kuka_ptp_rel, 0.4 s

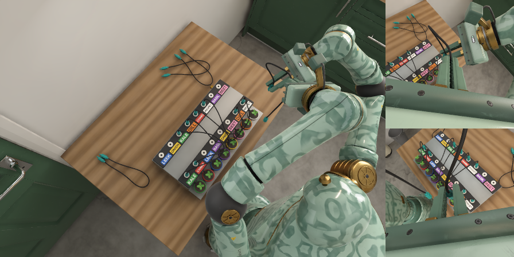R joints 117 61 -63 102 -87 102 -52, 482 -209 331, 19 67 -71, 96 -28 0, 12. L joints 146 -9 -66 69 -122 107 17, 432 -175 459, 55 -43 -71, -60 -80 2, 3. Torso joints 224. Base. Camera 364 261 1030, 22 -24 -95, -63 -77 5

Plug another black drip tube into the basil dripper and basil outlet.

R: PTP_REL {A1 14.39, A2 -9.95, A3 -2.40, A4 -17.39, A5 -3.95, A6 14.78, A7 -5.76}
R: GRIP(0.4)
L: PTP_REL {A1 -2.12, A2 2.15, A3 0.41, A4 7.37, A5 -1.83, A6 0.43, A7 4.24}
L: GRIP(30.2)
